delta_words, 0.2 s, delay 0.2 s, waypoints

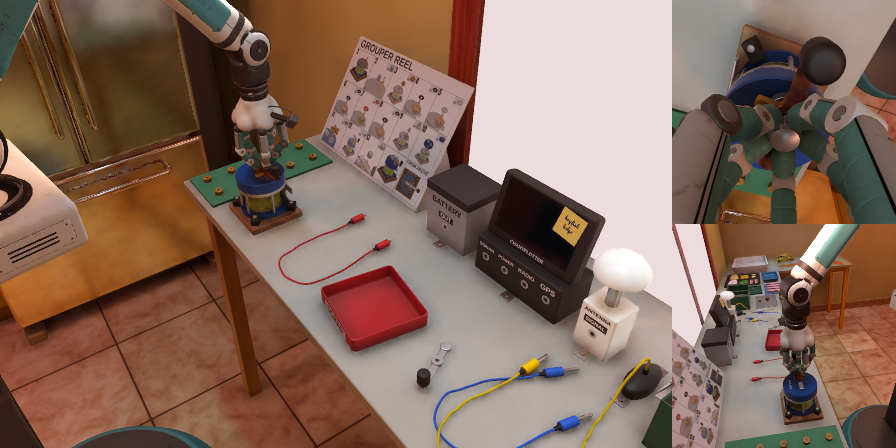R -190 648 1103, 0 100 0, -100 0 2, 18, tips 0 -16 146, 16 -5 146, 10 14 146, -10 13 146, -15 -5 146. Camera 810, -3 60 80, 100 5 0

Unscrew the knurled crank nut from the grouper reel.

R left 1 ccw 25 close 15t500511494i484503491m490487491r511489491l514505492
